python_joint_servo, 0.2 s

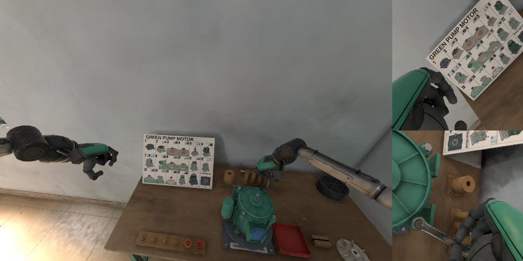R joints 57 47 -68 82 63 -64 -28, 535 -266 225, 0 -43 -90, 55 75 -36, 0, tips 18 35 106, 19 54 107, 7 45 62, -11 35 94, -22 42 51. L joints 33 105 -45 128 78 -38 25, 388 350 371, 0 0 -100, -98 21 0, 15, tips 17 -26 106, 18 -68 108, 6 -44 74, -10 -40 66, -21 -39 59. Torso joints 435. Base. Camera 89 10 755, 83 9 -55, 11 -99 0
right.servo_j([0.988, 0.822, -1.183, 1.433, 1.105, -1.113, -0.485])
right.gripper.move(0.000)
right.move_thumb(0.018, 0.035, 0.106)
right.move_index(0.019, 0.054, 0.107)
right.move_middle(0.007, 0.045, 0.062)
right.move_ring(-0.011, 0.035, 0.094)
right.move_little(-0.022, 0.042, 0.051)
left.servo_j([0.574, 1.840, -0.793, 2.238, 1.359, -0.657, 0.433])
left.gripper.move(0.015)
left.move_thumb(0.017, -0.026, 0.106)
left.move_index(0.018, -0.068, 0.108)
left.move_middle(0.006, -0.044, 0.074)
left.move_ring(-0.010, -0.040, 0.066)
left.move_little(-0.021, -0.039, 0.059)
torso.move(0.435)
base.move(0.000, 0.000, 0.000)

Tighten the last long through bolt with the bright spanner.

right.servo_j([0.986, 0.819, -1.182, 1.424, 1.108, -1.110, -0.490])
right.move_thumb(0.018, 0.039, 0.104)
right.move_index(0.020, 0.051, 0.106)
right.move_little(-0.021, 0.041, 0.052)
left.servo_j([0.574, 1.841, -0.794, 2.239, 1.359, -0.656, 0.434])
left.move_thumb(0.017, -0.026, 0.107)
left.move_little(-0.021, -0.040, 0.059)
